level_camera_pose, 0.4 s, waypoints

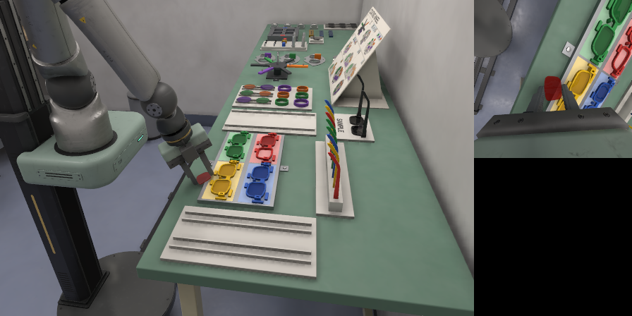R -101 499 756, 32 94 14, 87 -35 36, 34. Camera 522, -1 51 86, 100 3 0
R475625439532594514587465536034

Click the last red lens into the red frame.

R477618441530595512593468517032
